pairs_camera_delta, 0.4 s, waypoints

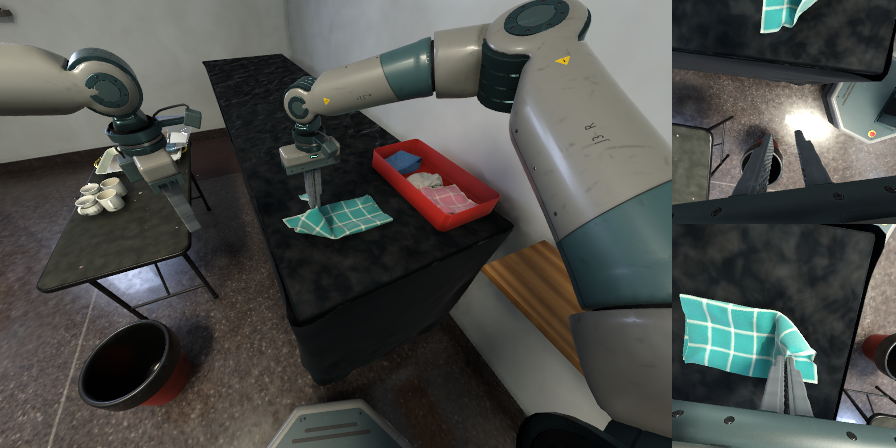R -57 -59 652, 0 69 72, -91 30 -29, 3. L -309 -10 512, 0 69 72, 65 55 -53, 34. Base. Head -6 46. Camera 523, 0 -69 -72

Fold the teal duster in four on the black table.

R: position x=+53 y=-28 z=+0 rotation rx=-0.7 ry=-0.3 rz=+1.1 grip=-3 | L: position x=+0 y=+0 z=+0 | base forward=+0 left=+0 turn_left=+0.0
